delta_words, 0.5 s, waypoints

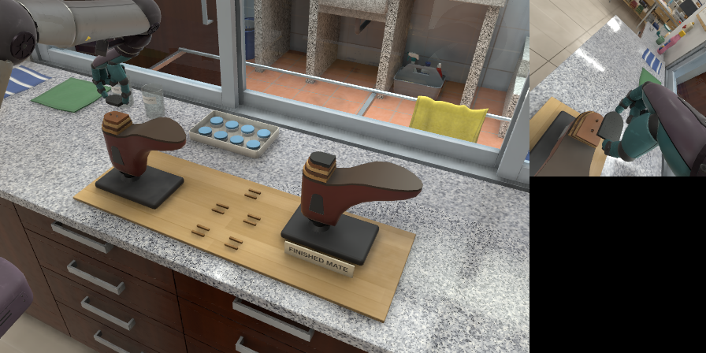R -362 530 1006, 0 100 1, -89 0 45, 31, tips 15 14 124, 15 76 125, 6 43 72, -10 40 64, -21 39 58. Base. Camera 785, 0 61 79, 100 0 0

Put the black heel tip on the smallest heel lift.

R left 2 down 20 near 20 tipright 1 close 2t500501500i500499500m500500500r500500500l500500500 B500500500
